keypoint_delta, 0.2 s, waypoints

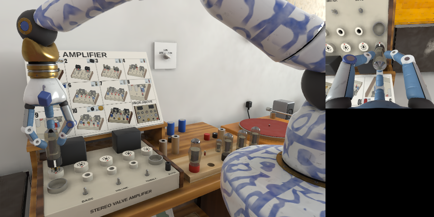R -265 198 460, 0 100 -2, -100 1 4, 24, tips 0 -20 146, 18 10 146, -17 10 146. Base. Camera 1151, 0 25 97, 100 -1 0

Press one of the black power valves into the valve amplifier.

R500504500484501500515500499t500517492i477485485m520489488 B500500500
